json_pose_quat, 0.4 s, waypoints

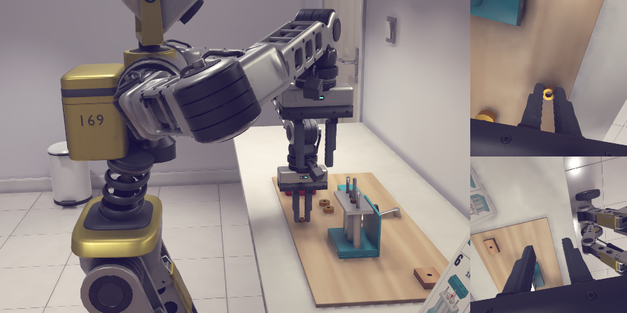R 317 -263 292, 0 0 -100, -100 1 0, 36. L 362 119 30, 0 0 -100, -100 0 0, 15. Base. Camera 140 -1178 581, 5 96 -29, 100 -6 -3
{"right": {"position": [0.317, -0.263, 0.292], "rotation": [0.002, 0.704, -0.711, -0.001], "gripper": 0.036}, "left": {"position": [0.362, 0.119, 0.030], "rotation": [0.001, -0.706, 0.708, 0.002], "gripper": 0.015}, "base": [0.000, 0.000, 0.000]}

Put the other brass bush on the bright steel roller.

{"right": {"position": [0.316, -0.263, 0.292]}, "left": {"position": [0.407, 0.061, 0.168], "rotation": [0.002, -0.706, 0.708, 0.002], "gripper": 0.000}}
